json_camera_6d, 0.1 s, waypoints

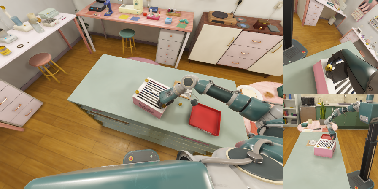R 139 71 647, 0 52 85, -97 20 -12, 18, tips 14 27 124, 24 61 125, 6 60 125, -10 42 56, -22 42 51. Base. Head -5 58. Camera 729, 0 -53 -85
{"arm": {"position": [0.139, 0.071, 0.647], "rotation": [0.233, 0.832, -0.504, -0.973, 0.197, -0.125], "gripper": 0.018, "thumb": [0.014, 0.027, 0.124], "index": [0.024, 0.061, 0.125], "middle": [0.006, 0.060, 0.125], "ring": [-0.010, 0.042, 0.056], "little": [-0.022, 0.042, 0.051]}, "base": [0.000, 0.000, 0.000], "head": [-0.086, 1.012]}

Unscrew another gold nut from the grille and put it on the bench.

{"arm": {"position": [0.144, 0.063, 0.634], "rotation": [0.221, 0.835, -0.504, -0.975, 0.187, -0.117], "gripper": 0.004, "thumb": [0.015, 0.033, 0.123], "index": [0.023, 0.058, 0.124], "middle": [0.006, 0.054, 0.123], "ring": [-0.010, 0.043, 0.056], "little": [-0.021, 0.041, 0.052]}, "base": [0.000, 0.000, 0.000], "head": [-0.084, 1.009]}
